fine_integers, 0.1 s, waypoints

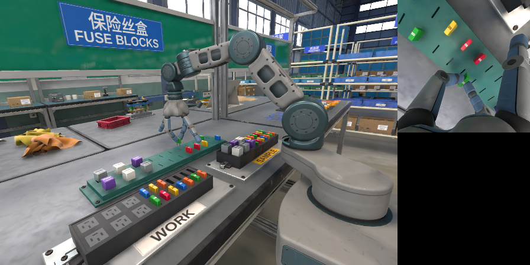R 636 -20 80, 0 0 -100, 6 100 0, 5, tips 0 -12 157, 121 0 141, 0 12 157, -121 0 141. Base. Camera 69 504 326, 62 -73 -29, -77 -64 -4
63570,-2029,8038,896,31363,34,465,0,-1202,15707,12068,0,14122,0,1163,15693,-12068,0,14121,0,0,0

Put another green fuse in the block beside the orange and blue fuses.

61128,747,10127,762,31328,198,0,0,-202,15207,11368,0,14622,0,-337,14893,-11368,0,14621,13,1,0
